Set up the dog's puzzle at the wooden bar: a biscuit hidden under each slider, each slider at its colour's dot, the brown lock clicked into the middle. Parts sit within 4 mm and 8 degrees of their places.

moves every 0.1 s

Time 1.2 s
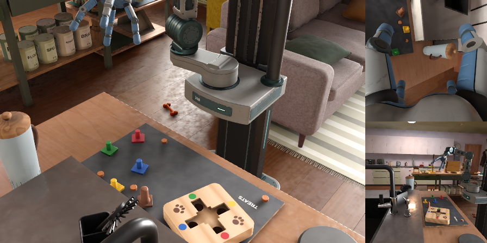C537 R445625528483573434402478501160t500407658i593500658m500593658r407500658e504594614

Rt500501500i499500500m500499500r501500500
Rt500508501
Rt500522505i484500505m500482505r518500505
Rt500524504i483500505m500482505r518500505
Rt500522502i485500504m500482505r518500505
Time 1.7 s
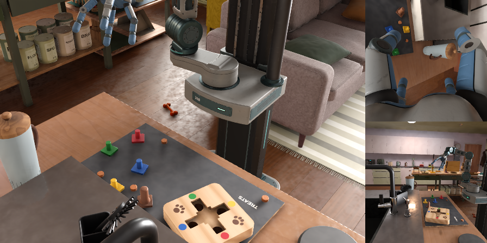C537 R445625528483573434402478501135t500426662i582500661m500581661r419500661e504594614

Rt500516499i490500501m500481503r519500503
Rt500514498i493500501m500481502r519500502
Rt500513497i493500500m500481501r519500501
Rt500511497i493500500m500481500r519500500
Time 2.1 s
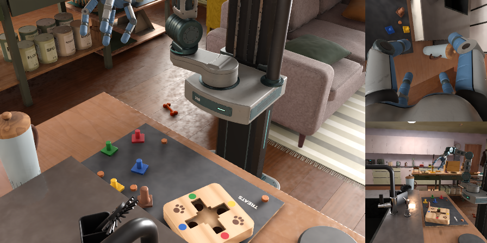C537 R445625528483573434402478501094t500446660i571500663m500559664r441500664e504594614

Ri494500500m500482499r518500499
Ri494500499m500482498r518500498
Ri494500499m500483497r518500497
Ri494500499m500486497r518500496
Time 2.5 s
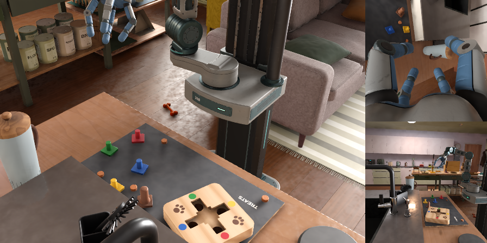C537 R445625528483573434402478501066t500453658i563500662m500538663r463500663e504594614

Ri494500499m500490497r517500495
R502501499i494500499m500493497r517500494
R509507495501499499500i494500499m500494497r517500494
R517513489501499498500i494500498r516500492
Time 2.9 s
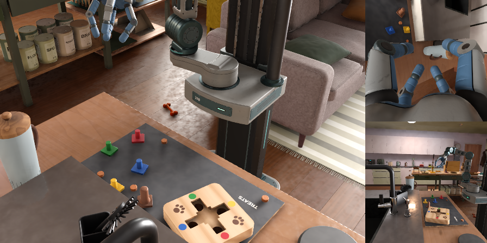C537 R446626528483573434402478501055t500453658i556500661m500527659r483500657e505594614

R527521483502498497500i495500498m500497498r516500491
R535527479502497497500i495500498r515500491
R539530477502497496500i495500498r514500490
R540531477502497496500r514500489
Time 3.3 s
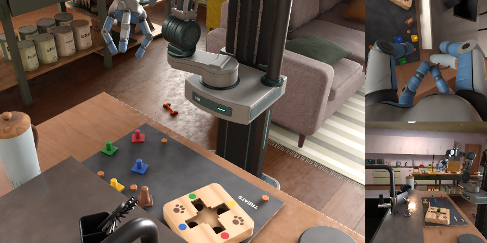C537 R460636519489576436401483497052t500453658i550500659m500524657r502500646e508595616

R540531477503497496500r513500489
R540531476503497496500r512500488
R539531476502497496500r511500487
R539531476502497496500r509500489
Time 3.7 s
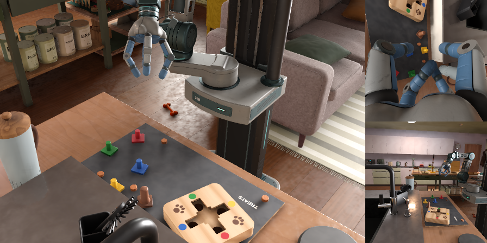C537 R476650509496578438401489492052t500453658i548500658m500524657r517500632e505596616

R540531477502497496500r506500490
R540531477503497496500r504500492
R540532477503497496500r502500493
R539532476502497496500r502500494
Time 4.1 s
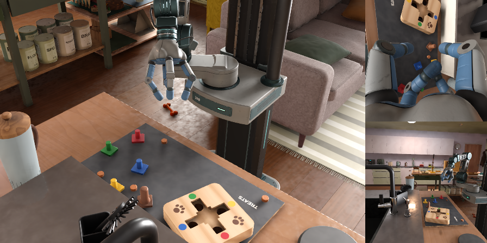C537 R493663499503581441401495488052t500453658i548500658m500524657r523500621e498595608

R540532476502497496500r501500494
R540531477502497496500r501500494
R539531477502497496500r501500494
R539532476502497495500r500500494
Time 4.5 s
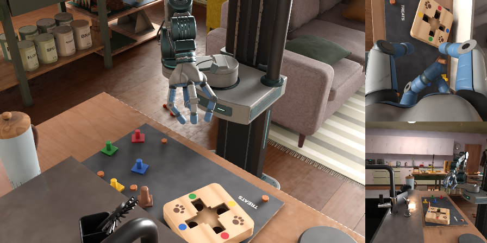C537 R510677489510582444401501484052t500453658i548500658m500524657r524500614e495594591

R539532476502497495500r500500494
R539532476502497496500r500500494
R539532477502497496500r500500494
R539532476502497495500r500500494e515509450
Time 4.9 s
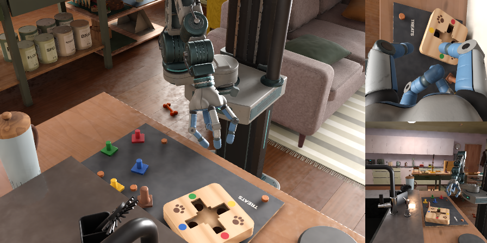C537 R526690479517584448402508480052t500453658i548500658m500524657r524500607e500594570

R539532476502497495500r500500494e517511451
R538533477502497495500r499500494e518514452
R538533476501497496500r499500495e521516453
R538534476501497496500
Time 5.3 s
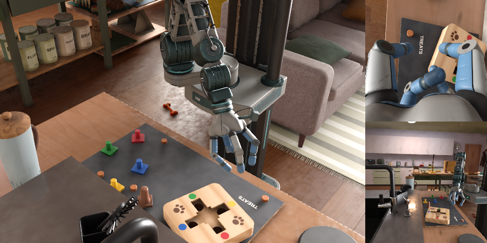C537 R543704469525584452404515476052t500453658i548500658m500524657r524500600e508600550

R536533478502497495500
R532532480502498495500
R524527484501498497500
R516519489500498498500
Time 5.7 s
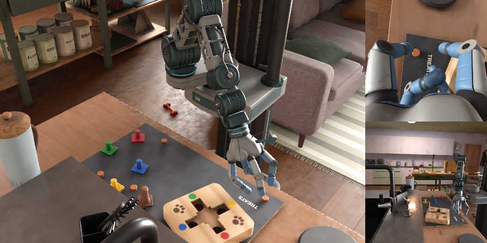C537 R556718462531584455406520473052t500453658i548500658m500524657r524500598e516608533

R506510495500499498500
R501503499
hold
hold
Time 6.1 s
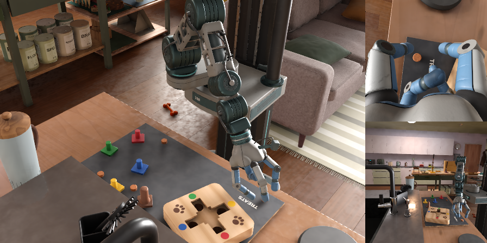C537 R558720460532584456406522472052t500453658i548500658m500524657r524500598e517610530

Rm500498500
Rm500489498
Rm500485494
Rm500485493
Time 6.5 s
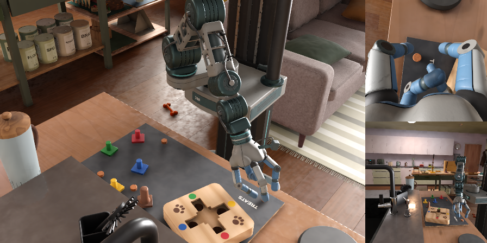C537 R558720460532583455406522472041t500453658i548500658m500513654r524500598e517610530

Rm500485492
Rm500487493
Rm500488494
Rm500491495
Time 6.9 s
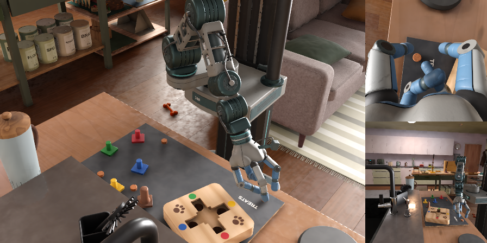C537 R558720460532583455406522472025t500453658i548500658m500497646r524500598e517610530

hold
Rm500497498
hold
hold
R499508499
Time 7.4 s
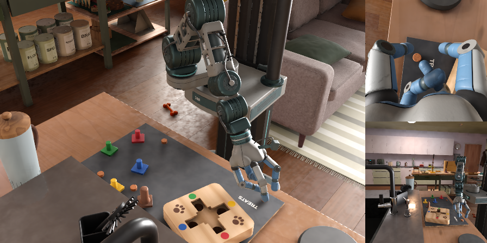C537 R558720460532583455406522472021t500453658i548500658m500493643r524500598e517610530

R499516498
R499519498
R499515499
R499508500
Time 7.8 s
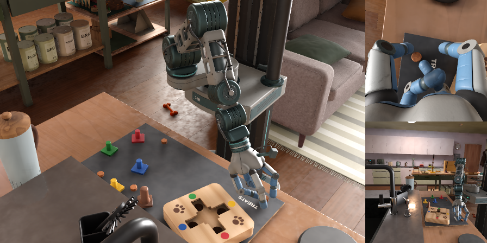C537 R557727460532584456406522472021t500453658i548500658m500493643r524500598e518614526

R500503500
hold
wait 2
Rt500510500
hold
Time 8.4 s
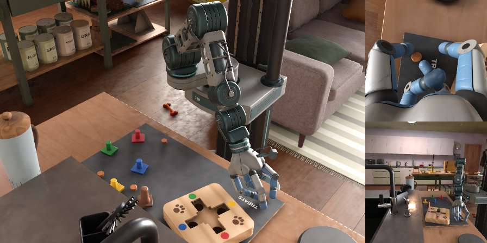C537 R558728460532583455406522472019t500455658i548500658m500493643r524500598e519614526

hold
hold
Rt500503499m500499499
Rt500504499m500498499
Rt500505498m500498498
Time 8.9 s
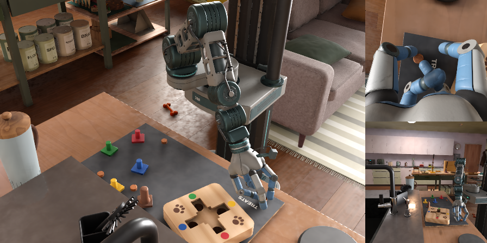C537 R557728460532583455406522472012t500462658i548500658m500494644r523500598e519614526

Rt500506498m500497498
Rm500496497
Rm500495496
hold
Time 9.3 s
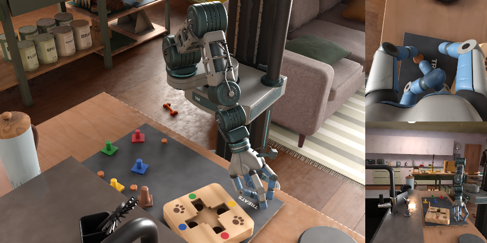C537 R557728460532583455406522472012t500463657i548500658m500494644r524500598e519614526

hold
R499493499500502500500
R496485498500503500500
R487477494500505500500
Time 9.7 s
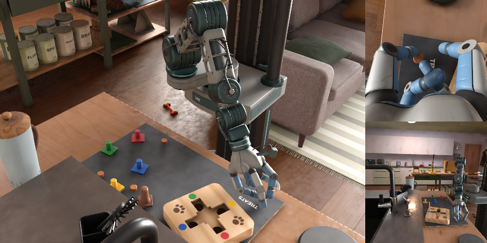C537 R557725459532583455406522474011t500463657i548500658m500494644r523500598e518612528

R477475490500508500500
R468477485500509500500
R462481482500509500500
R457487479500510500500
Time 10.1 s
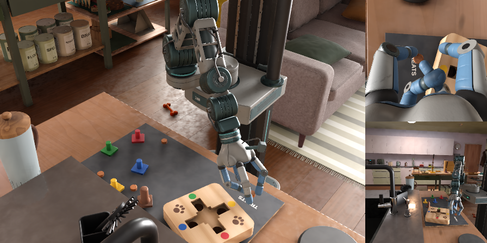C537 R544715454526583451403522486011t500463657i548500658m500494644r523500598e512608532

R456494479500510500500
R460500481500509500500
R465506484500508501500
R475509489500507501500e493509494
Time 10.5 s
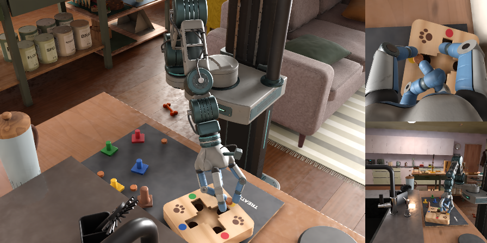C537 R527715446519584449402522499011t500463657i548500658m500494644r523500598e506610530

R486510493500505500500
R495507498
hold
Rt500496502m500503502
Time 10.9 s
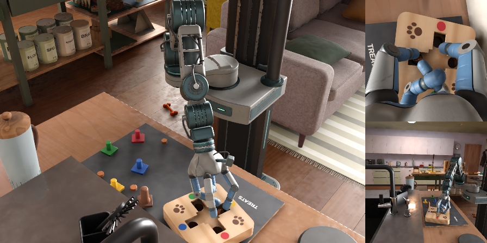C537 R524718444517584448402522503003t500468656i548500658m500490640r523500598e505612528

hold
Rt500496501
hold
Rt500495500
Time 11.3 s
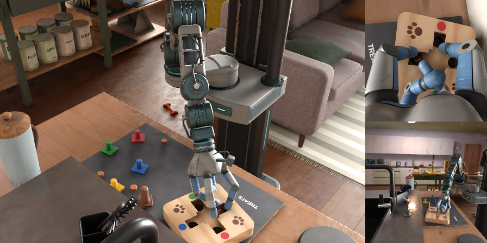C537 R524718444517584448402522503011t500463657i548500658m500493643r523500598e505612528

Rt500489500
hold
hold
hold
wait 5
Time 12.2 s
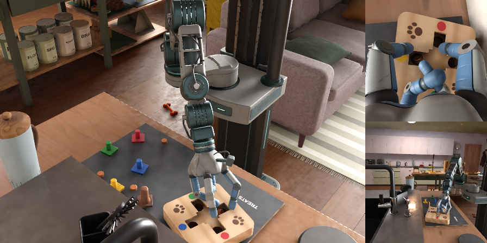C537 R524718444517584448402522503021t500452658i548500658m500493643r523500598e505612528

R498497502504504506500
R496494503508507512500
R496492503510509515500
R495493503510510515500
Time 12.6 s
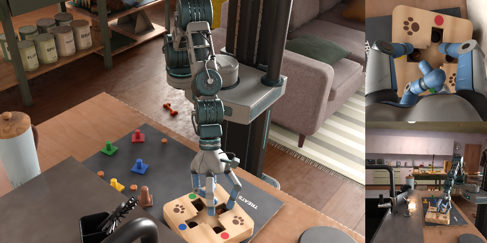C537 R522716445502589455401508512022t500452658i548500658m500493643r523500598e510610527

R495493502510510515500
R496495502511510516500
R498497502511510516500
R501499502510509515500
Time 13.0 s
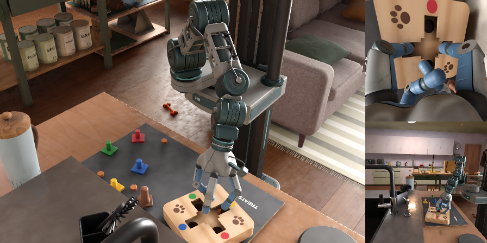C537 R520714447478593470404485525022t500452658i548500658m500493643r523500598e521611522

R501499501506506510500
hold
hold
hold
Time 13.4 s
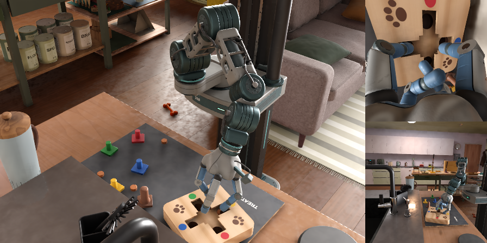C537 R519714447468592477407476529022t500452658i548500658m500493643r523500598e526613518

R501500500
hold
hold
R500502500
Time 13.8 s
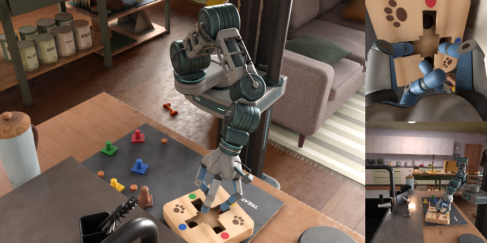C537 R520714447468592477407475529022t500452658i548500658m500493643r523500598e526613518

R499503500
R497503501
R496502502
R497502502
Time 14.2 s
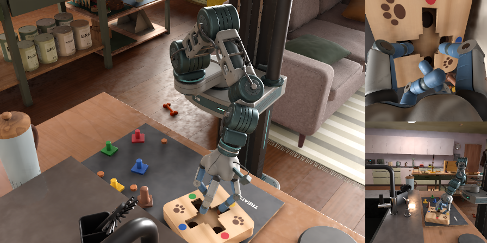C537 R518715448468592477407475529022t500452658i548500658m500493643r523500598e526613518

R497501501
R497502501
R496502501
R497503501
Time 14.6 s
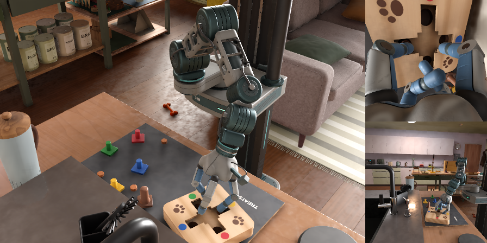C537 R517716448468592477407475529022t500452658i548500658m500493643r523500598e525613518

R499503500
R500503500
R500502500
R500502500
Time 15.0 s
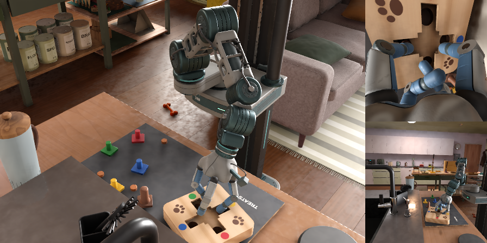C537 R517717448468592476407475529021t500453657i548500658m500493643r523500598e525614517

R500502500
hold
R499502500
hold
R500500500500500500500t500498501
hold
Rt500497501
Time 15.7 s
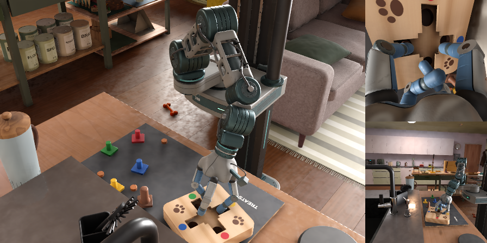C537 R517717448469592476407476529022t500452658i548500658m500493643r523500598e525614518

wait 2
Rt500498500
Rt500499500
Rt500499499
R501501500t500500499
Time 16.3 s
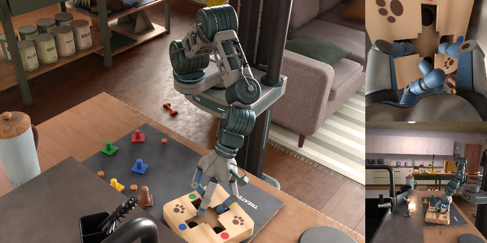C537 R517717448469592476407476529022t500452658i548500658m500493643r523500598e525614518

hold
R502500500500501501500t500501500
R502498500t500500501
R501496500500500500500
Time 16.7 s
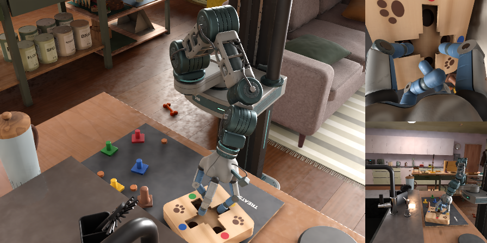C537 R518717448468592477408475530021t500453657i548500658m500493643r523500598e526614517

R499494500497498496500
R498493501492496490500
R497491505488496485500
R498490511488495483500
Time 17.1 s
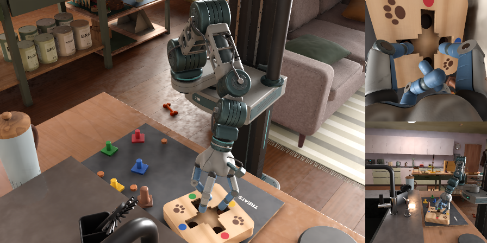C537 R518714448480592466404489527021t500453658i548500658m500493643r523500598e519610524

R499492515488495484500
R499496517488495484500
R499499513491497488500
hold
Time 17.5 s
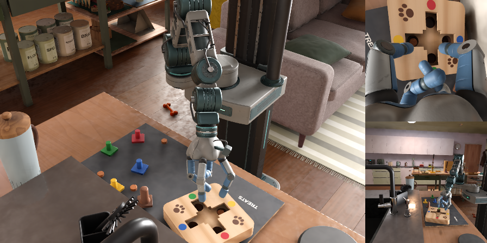C537 R518712454501587451403513521021t500453658i548500658m500493643r523500598e508605536

R501500500499499498500
hold
hold
hold
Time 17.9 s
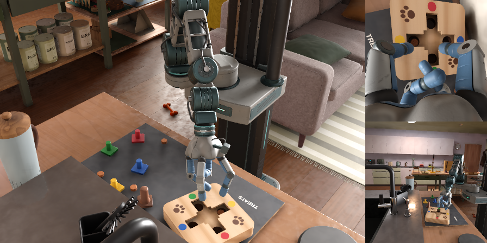C537 R518712454503587450403515520021t500453658i548500658m500493643r523500598e507605537

R492495503
R481490507
R466491512499500499500
R456495515498500498500
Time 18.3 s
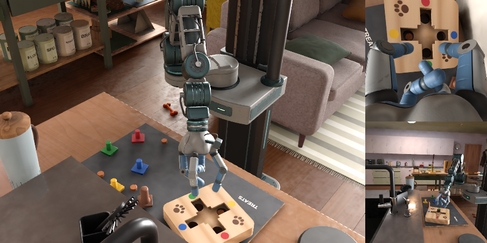C537 R511709456503586450403515520021t500453658i548500658m500493643r523500598e503603541

R448499517
R447501518499500499500
R447505518499500498500
R447508518498499498500
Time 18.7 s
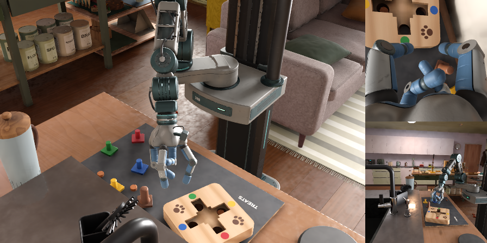C537 R489710464505585448404518520021t500453658i548500658m500493643r523500598e491603548

R446510518
R448512518498500499500
R451515517498500498500
R454518515e469518507
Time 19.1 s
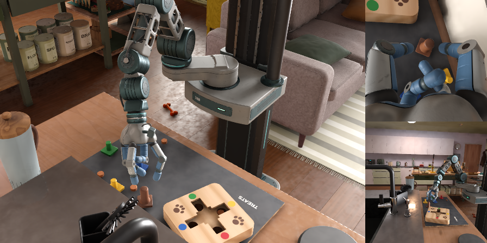C537 R468715471507584446404520519021t500453658i548500658m500493643r523500598e479607552

R467519511499500499500e476517503
R481518507
R492511503
R497504501
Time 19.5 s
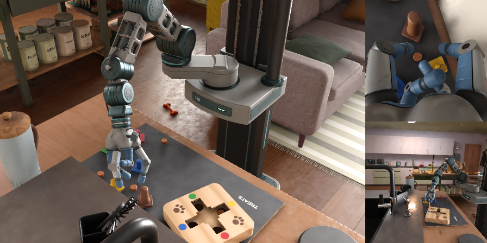C537 R458722475508583445404521518021t500453658i548500658m500493643r523500598e471612552

hold
hold
hold
R500507498
